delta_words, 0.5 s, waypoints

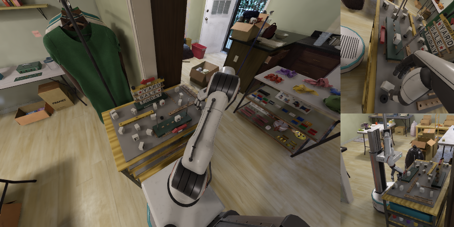R 288 691 675, 21 98 0, -98 21 0, 48, tips 21 32 177, 33 101 178, 9 101 178, -14 57 94, -30 55 84. Base. Head -31 49. Camera 804, 0 75 66, 100 0 0

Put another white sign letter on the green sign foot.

R right 12 down 59 away 1 tipaway 1 close 1t500500500m500500500r500500500l501500500
